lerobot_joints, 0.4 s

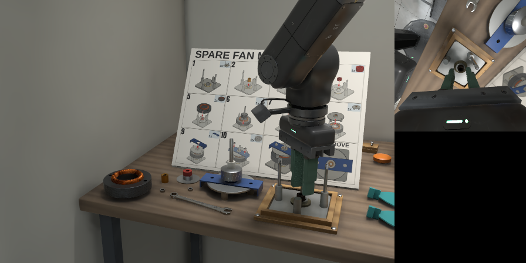R joints -57 27 113 0 40 -74, 304 254 52, 0 0 -100, 76 65 0, 28. Torso joints 435. Base. Camera -423 157 383, 88 37 -30, 38 -92 -2
{"j1.pos": -56.7, "j2.pos": 26.9, "j3.pos": 112.6, "j4.pos": 0.2, "j5.pos": 40.4, "j6.pos": -73.8, "grip.pos": 25, "t1.pos": 435.3, "forward.pos": 0.0, "left.pos": 0.0, "turn_left.pos": 0.0}

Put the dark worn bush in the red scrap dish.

{"j1.pos": -56.7, "j2.pos": 28.8, "j3.pos": 112.8, "j4.pos": 0.2, "j5.pos": 38.3, "j6.pos": -73.8, "grip.pos": 25, "t1.pos": 435.4, "forward.pos": 0.0, "left.pos": 0.0, "turn_left.pos": 0.0}
